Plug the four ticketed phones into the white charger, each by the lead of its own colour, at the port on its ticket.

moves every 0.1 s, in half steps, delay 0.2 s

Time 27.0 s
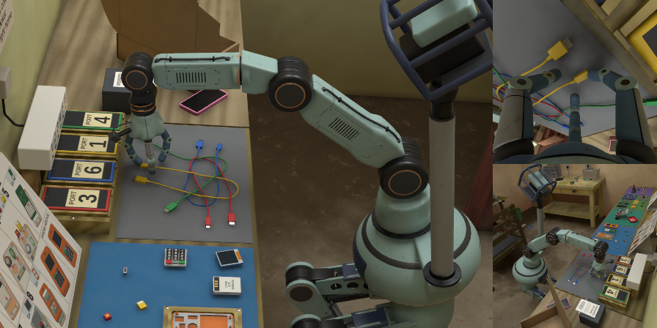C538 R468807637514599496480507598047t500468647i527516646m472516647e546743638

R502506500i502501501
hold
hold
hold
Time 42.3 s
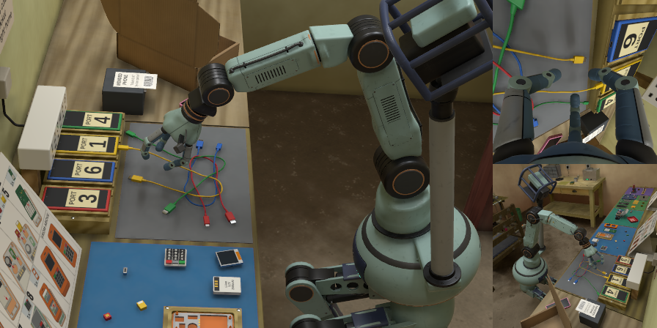C538 R475793625454589507422457546049t500468646i528516647m472516647e585711634

R546502446523454464500
R546504446521452466500
R548506446517450464500
R548508446515450465500
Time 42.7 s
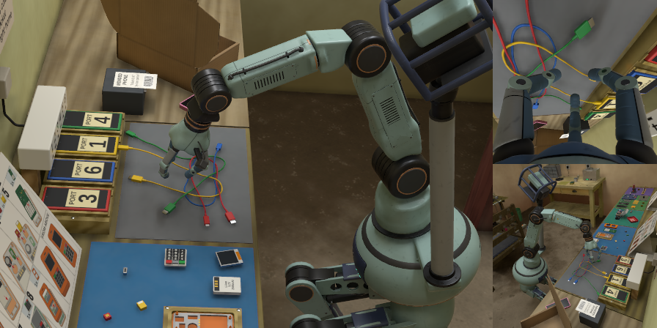C538 R486793614475596514404474509049t500467646i528516647m472516647e582713631

R546514446511448469500
R546520448510448473500
R542524456506454479500
R535528463503462486500
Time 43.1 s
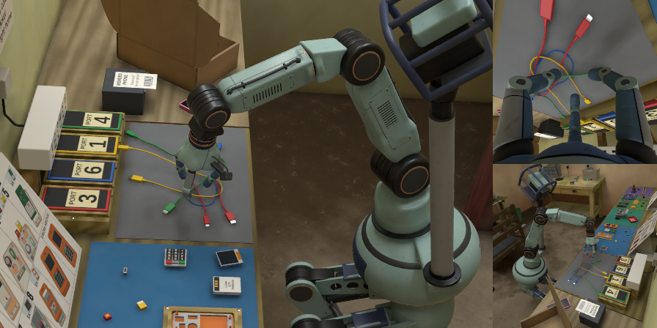C538 R497795602493598520405499469049t500467646i528516647m472516647e578715626

R524524476501476494500
R513518487500488498500
hold
hold
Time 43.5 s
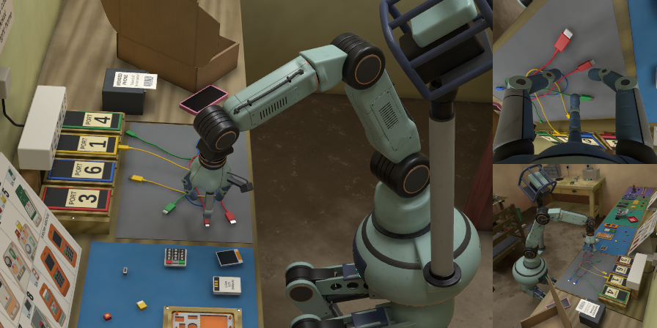C538 R505800595497597523418511444049t500467646i528516647m472516647e578716623

hold
R496508504496496498500
R495516508490490497500
R495520510488490497500
